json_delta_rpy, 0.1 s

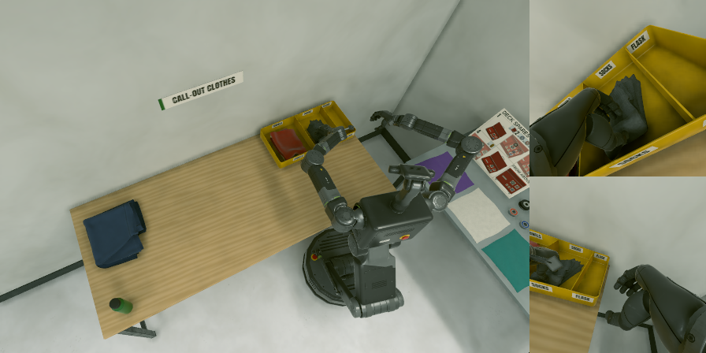R 590 -190 213, 13 32 -94, 98 9 17, 44, tips 15 17 124, 21 76 125, 4 76 126, -13 76 121, -27 78 109. L 659 63 54, 6 1 -100, -96 -26 -6, 30, tips 15 -24 125, 21 -70 126, 4 -69 125, -12 -70 122, -28 -71 110. Base. Camera -393 736 1736, 45 -13 -88, -22 -98 4

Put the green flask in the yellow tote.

{"left": {"position": {"x": -1.4, "y": -0.2, "z": 6.0}, "rotation": {"roll": 0.1, "pitch": 0.5, "yaw": 0.0}}}
